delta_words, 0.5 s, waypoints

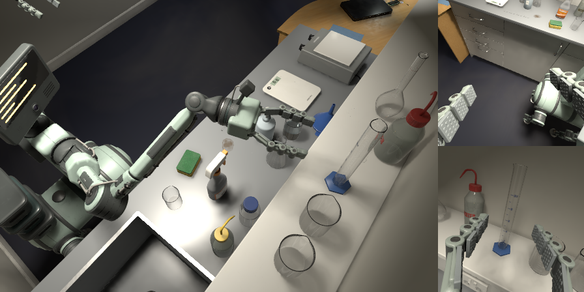R 161 530 351, 94 10 -33, -34 0 -94, 75. L -714 677 1090, 75 61 -25, -12 -25 -96, 116. Camera 1010, -4 85 53, 100 4 0

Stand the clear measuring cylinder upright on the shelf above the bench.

R left 14 up 4 away 5 tipaway 0 L right 0 tipaway 0
